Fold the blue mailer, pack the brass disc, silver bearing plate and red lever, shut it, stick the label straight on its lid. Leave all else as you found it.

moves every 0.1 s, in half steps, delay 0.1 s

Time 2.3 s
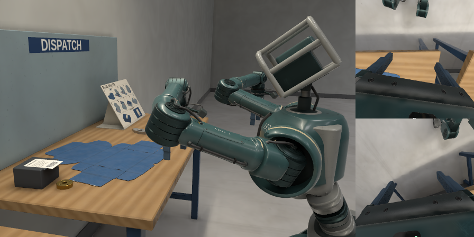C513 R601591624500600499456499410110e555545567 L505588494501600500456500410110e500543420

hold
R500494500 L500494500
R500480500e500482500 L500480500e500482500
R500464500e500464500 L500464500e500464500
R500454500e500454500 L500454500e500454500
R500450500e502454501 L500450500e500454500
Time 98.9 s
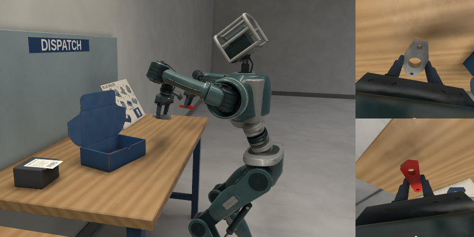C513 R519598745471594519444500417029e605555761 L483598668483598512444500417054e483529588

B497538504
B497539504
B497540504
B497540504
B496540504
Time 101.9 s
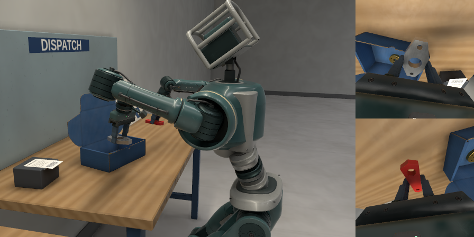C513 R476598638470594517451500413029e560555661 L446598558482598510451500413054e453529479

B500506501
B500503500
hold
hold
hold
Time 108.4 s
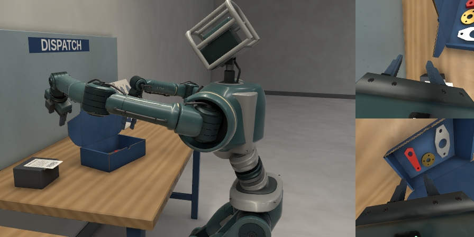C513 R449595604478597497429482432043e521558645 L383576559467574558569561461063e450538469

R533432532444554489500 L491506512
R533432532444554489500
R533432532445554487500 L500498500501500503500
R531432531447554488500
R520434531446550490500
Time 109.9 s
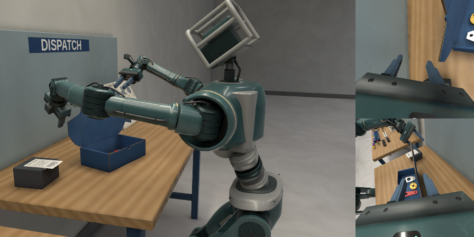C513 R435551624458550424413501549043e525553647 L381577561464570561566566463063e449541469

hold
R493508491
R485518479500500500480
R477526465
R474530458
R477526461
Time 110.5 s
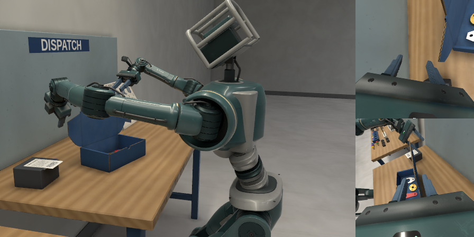C513 R431555618458550424413500549029e523556646 L381577561464570561566566463063e449541469

R483520472
R492510486
hold
R500500500
R500500500500500500476
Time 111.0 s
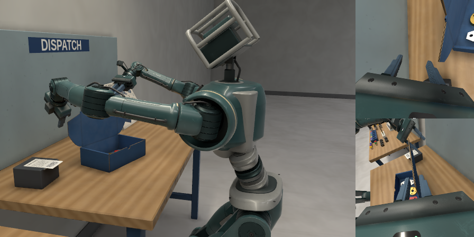C513 R428559613458550424413500549023e521558645 L381577561464570561566566463063e449541469

hold
hold
hold
hold
hold
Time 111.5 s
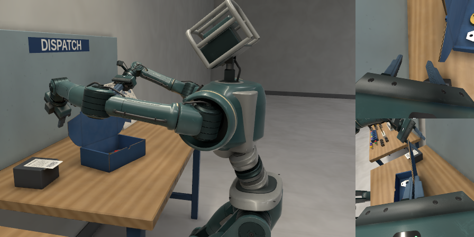C513 R428559613458550424413500549002e521558645 L381577561464570561566566463063e449541469

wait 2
R505500498508502512500
R510502495516502525500
R516506491523502541500
R519510490531502553500
R520514488533502558500
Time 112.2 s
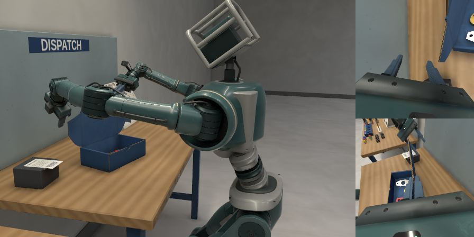C513 R430559612449549429415480548002e528561649 L381577561464570561566566463063e449541469

R519518490535500559500
R516522491535500559500
R516524491535500559500
R514526492534500556500e560528511
R511526494533500554500
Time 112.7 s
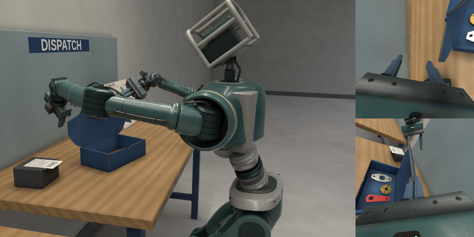C513 R436564608423531444446421531002e550571655 L381577561464570561566566463063e449541469

R508524495526500542500
R505518498520502531514
R502512501511502517500
hold
hold
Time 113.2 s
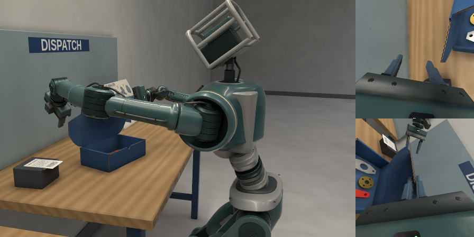C513 R438567607416515448474405515017e556576655 L381577561464570561566566463063e449541469

hold
R497504501501500498500
hold
hold
R503508497501500498525
R509514493
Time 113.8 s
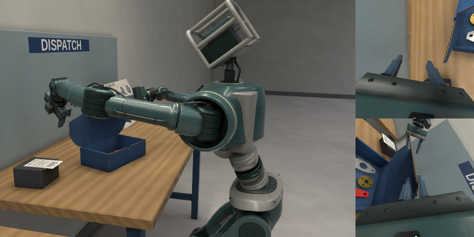C513 R438567607416515449474405515017e555576655 L381577561464570561566566463063e449541469

R515522489
R519528484
R517532485
R511536489
R503540497
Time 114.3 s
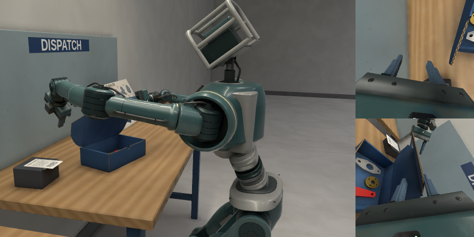C513 R442572604416515449474405515042e560576655 L381577561464570561566566463063e449541469

R497542501
R492544503
R492538505
R494526504
hold
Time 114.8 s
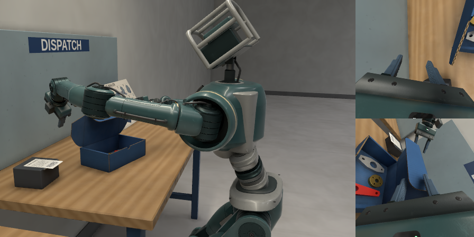C513 R442579604415514449475404515043e561580654 L381577561464570561566566463063e449541469

hold
R507498505500500496507
R518480509500500496519
R530462529
R539454548
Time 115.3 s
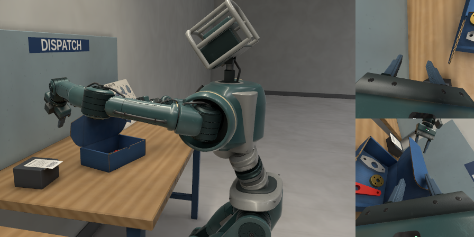C513 R444578604416515448474405515056e562578655 L381577561464570561566566463063e449541469

R540458563500504494500
R533466571499510487500
R517480577496522473500
R502494582495534457500
R484504584498542445500
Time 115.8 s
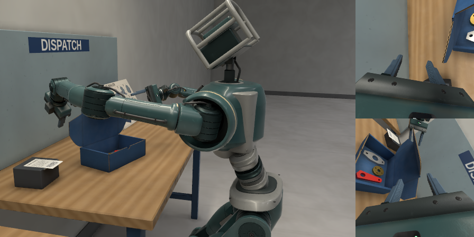C513 R453568624414528459461410520062e573565657 L381577561464570561566566463063e449541469

R471510581502544441500
R450514568505544438500
R436516554509540439500
R429522534511530461500
R428528519511518487500 L502500501
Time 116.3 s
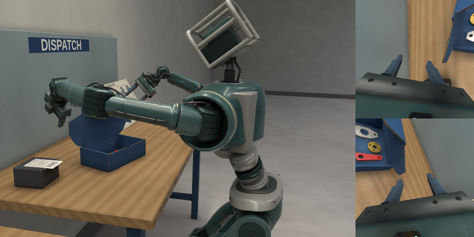C513 R443571642430570489432437537062e550563657 L381577561464570561566566463063e449541469

R448530501509506504500 L512500502
R472524483506498511500 L525500501500502500500
R505516472503496510500 L535500492
R528508466 L544504485501502498500
R536508463493496502500 L548508487503504493500
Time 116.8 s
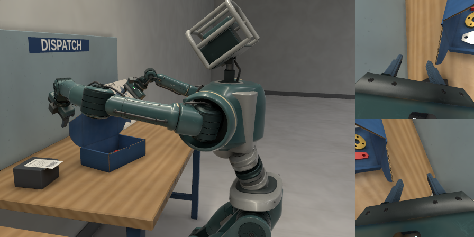C513 R433577641430571499434435537062e541565654 L386577560464570561565566463063e450540466

R533510459486490499500 L552510494506510485500
R520512450476486495500 L552512510508514475500
R507512443468484490500e494506498 L553512523509516467500
R497516441464484488500e481504495 L550514532508516462500
R494514444464484488500 L545514533506514464500
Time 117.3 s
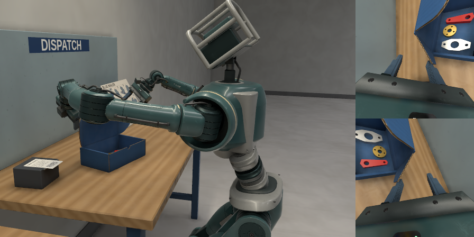C513 R441579631433572482428444541062e546566655 L399579559482572567572556459063e450542460

R498516445472486489500 L546516531505514472500
R501518447483486493500 L546520524503516482500
R513522451500480504500 L547524512505520504500
R521524457517476517500 L546524503508524524500
R528528466528478528500 L543528493511520539500
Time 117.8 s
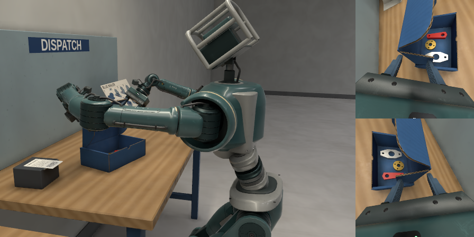C513 R441584617442571460419456538062e543569654 L411584565505571570574545450063e449548463

R531532471533484536500 L541532488513516548500
R533538476536490540500 L536538484515510551500e517506434
R533538481536494540500 L533540483516504553500e518498443
R525534484530498533500 L525536486512500546500e515488463
R517530489525500525500 L518532488510500536500e509508476
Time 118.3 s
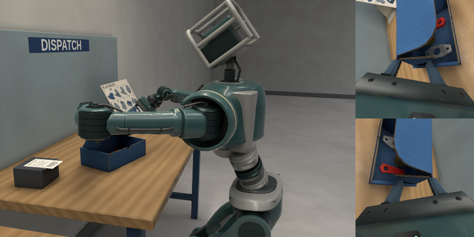C513 R451593610423558474438422507062e561572656 L422594561482558579537579451063e453550446

R512524496521502519500e514504497 L513528490507500531500e509546476
R510508502513502511500e517500500 L510528491505498526500e511568478
R508492507502504501492e507500498 L507528494502496522500
R513464511493514484500 L501518498501496515500
R524438511487524472500
